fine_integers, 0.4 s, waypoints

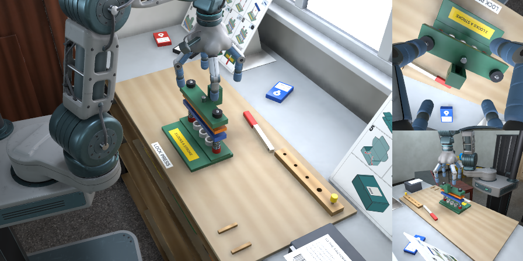R 500 53 224, 0 -1 -100, 15 99 -1, 122, tips 0 -70 157, 72 0 158, 0 71 157, -72 0 158. Base. Camera 217 -793 826, 21 72 -66, 96 -29 -2
50027,5329,22374,2317,31282,-134,12218,0,-6993,15721,7211,0,15754,0,7126,15739,-7202,0,15760,0,0,0

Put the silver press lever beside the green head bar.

52232,4880,22219,3688,31172,-135,8472,0,-4945,15717,5301,0,15748,0,5177,15734,-5292,0,15755,-2,0,1
